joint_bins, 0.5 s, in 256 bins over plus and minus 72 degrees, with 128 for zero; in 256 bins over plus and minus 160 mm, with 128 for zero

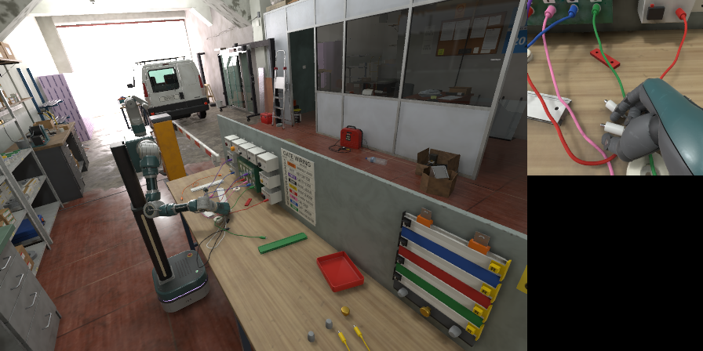R joints -16 21 45 98 68 -76 -9, 366 -412 882, 14 57 -81, 95 -29 -4, 10, tips 15 29 124, 15 64 125, 6 44 74, -10 40 66, -21 39 59. Torso joints 800. Base. Camera 12 -1770 1763, 39 81 -44, 87 -48 -11

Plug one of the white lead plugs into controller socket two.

128 129 129 125 129 128 126 32 128 128 128 128 128 128 128 128 128 128 128 128 128 128 128 128 128 128 128
